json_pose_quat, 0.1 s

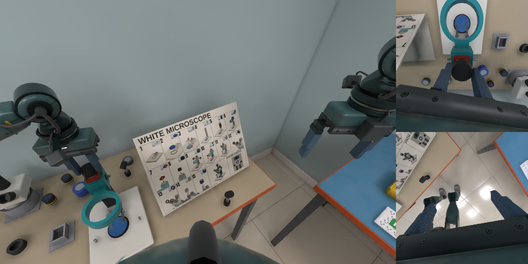R 368 -298 330, 0 1 -100, 0 -100 -1, 110. L 374 312 240, 0 0 -100, -29 96 0, 39. Base. Camera 113 2 611, 75 2 -66, 2 -100 0
{"right": {"position": [0.368, -0.298, 0.330], "rotation": [0.004, -1.000, 0.000, -0.001], "gripper": 0.110}, "left": {"position": [0.374, 0.312, 0.240], "rotation": [0.001, -0.147, 0.989, 0.000], "gripper": 0.039}, "base": [0.000, 0.000, 0.000]}

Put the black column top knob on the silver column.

{"right": {"position": [0.369, -0.297, 0.330]}, "left": {"position": [0.374, 0.312, 0.237], "rotation": [-0.003, 0.114, 0.993, 0.000], "gripper": 0.033}}
